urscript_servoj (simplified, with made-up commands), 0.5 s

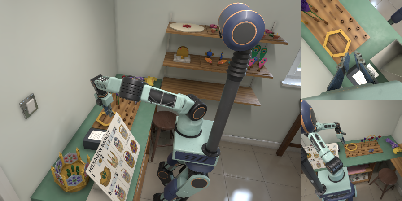R joints -35 62 -67 95 46 60 75, 537 -137 166, -7 -26 -96, -90 43 -5, 20. Torso joints 381. Base. Camera 144 843 970, 10 -83 -55, -99 -16 6
servoj([-0.6156, 1.0828, -1.1737, 1.6533, 0.8112, 1.0431, 1.3053])
rq_move(218)
set_torso([0.381])
set_base([0.000, 0.000, 0.0000])

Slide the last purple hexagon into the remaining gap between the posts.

servoj([-0.4305, 1.0651, -1.1202, 1.7705, 0.7797, 0.7528, 0.8714])
